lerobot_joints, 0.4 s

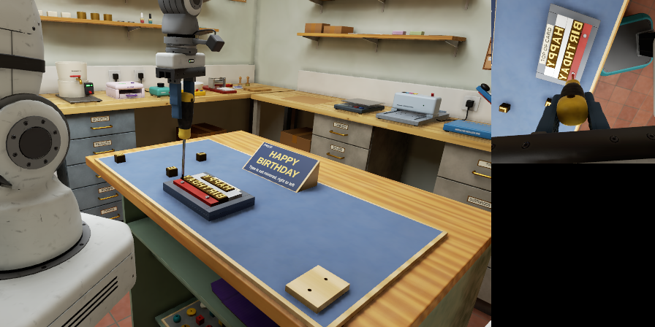R joints 10 1 127 0 52 89, 412 -62 210, 0 -1 -100, -99 14 0, 31. Torso joints 542. Base. Camera -251 -420 360, 90 28 -33, 32 -95 5
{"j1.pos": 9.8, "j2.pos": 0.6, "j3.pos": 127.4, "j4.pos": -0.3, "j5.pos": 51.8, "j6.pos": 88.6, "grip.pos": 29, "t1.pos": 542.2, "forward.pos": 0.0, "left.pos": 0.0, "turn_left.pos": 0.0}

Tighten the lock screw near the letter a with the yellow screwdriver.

{"j1.pos": 9.6, "j2.pos": 1.2, "j3.pos": 126.9, "j4.pos": -0.3, "j5.pos": 51.6, "j6.pos": 33.0, "grip.pos": 20, "t1.pos": 542.3, "forward.pos": 0.0, "left.pos": 0.0, "turn_left.pos": 0.0}
